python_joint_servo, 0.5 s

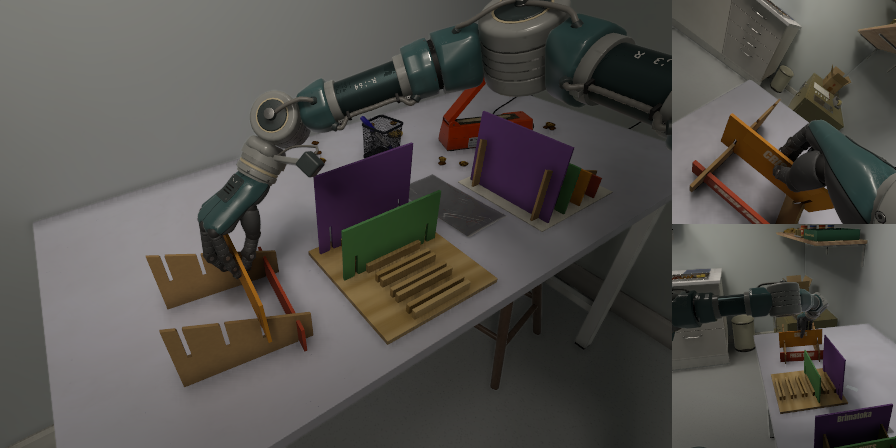R joints 96 40 -117 69 -38 46 123, 644 -143 113, -4 9 -99, 46 88 6, 0, tips 16 38 125, 22 54 126, 5 52 124, -12 49 122, -28 50 109. Torso joints 630. Base. Camera 293 201 544, 37 -70 -61, -89 -45 -4
arm.servo_j([1.682, 0.697, -2.037, 1.196, -0.667, 0.795, 2.145])
arm.gripper.move(0.000)
arm.move_thumb(0.016, 0.038, 0.125)
arm.move_index(0.022, 0.054, 0.126)
arm.move_middle(0.005, 0.052, 0.124)
arm.move_ring(-0.012, 0.049, 0.122)
arm.move_little(-0.028, 0.050, 0.109)
torso.move(0.630)
base.move(0.000, 0.000, 0.000)

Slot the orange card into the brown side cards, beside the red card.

arm.servo_j([1.640, 0.689, -2.029, 1.177, -0.662, 0.778, 2.117])
arm.gripper.move(0.001)
arm.move_thumb(0.016, 0.051, 0.120)
arm.move_index(0.020, 0.044, 0.123)
arm.move_middle(0.005, 0.051, 0.124)
arm.move_ring(-0.013, 0.046, 0.121)
